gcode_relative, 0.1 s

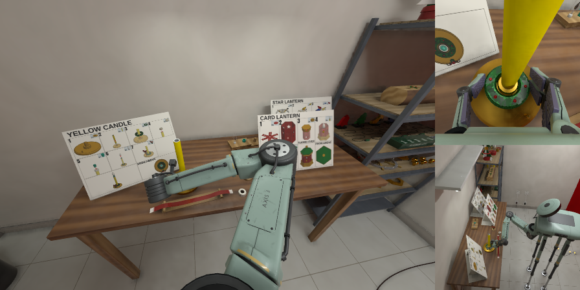R 711 160 817, 76 -9 -64, -4 -100 9, 83. Base. Camera 243 0 1343, 81 0 -59, 0 -100 0

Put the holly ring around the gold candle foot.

G91 G1 X0.0 Y0.0 Z0.0 A0.0 B0.0 C0.0 S104.5
